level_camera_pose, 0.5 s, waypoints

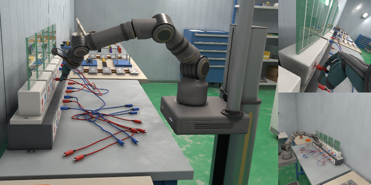R -312 313 1276, -43 90 -2, -7 -1 100, 2, tips 15 28 90, 16 48 92, 5 38 53. Base. Camera 439, 1 26 97, 100 -5 0
R422578569457590498493499600002t500500500i500500500m500500500 B500500500

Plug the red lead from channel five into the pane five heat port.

R422578569458590496494502600000t503517491i503484489 B500499500
